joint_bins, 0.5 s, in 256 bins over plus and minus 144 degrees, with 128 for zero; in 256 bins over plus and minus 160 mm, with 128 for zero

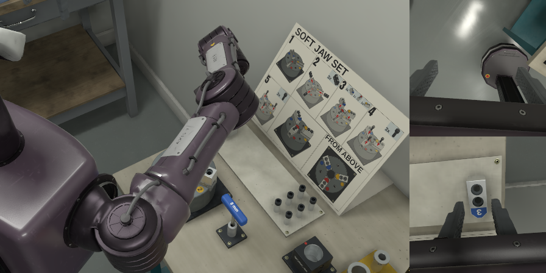R joints 97 2 -130 48 -62 31 -12, 631 -102 929, 0 0 -100, 46 89 0, 38. L joints -25 145 26 90 -78 48 121, 494 347 1214, 0 0 -100, 0 -100 0, 110. Torso joints 780. Base. Camera -191 -500 1973, 55 31 -78, 51 -86 1

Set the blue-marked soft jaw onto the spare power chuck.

128 128 128 128 128 128 128 87 128 128 128 128 128 128 128 255 128 128 128 128
